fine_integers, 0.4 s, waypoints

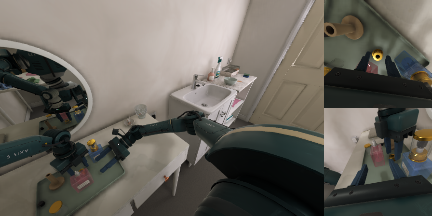R 492 -19 63, -6 95 -30, 100 6 0, 61. L 546 66 34, -1 0 -100, 45 -89 -1, 44. Base. Camera 98 -56 550, 65 -53 -55, -63 -78 0
49198,-1889,6346,-13821,-14613,-10088,6074,54632,6553,3359,-30532,-7242,136,4360,0,0,0

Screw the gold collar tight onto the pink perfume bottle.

49197,-1890,6348,-13819,-14612,-10088,6074,54590,6555,2277,-30527,-7241,112,4360,-6,20,1
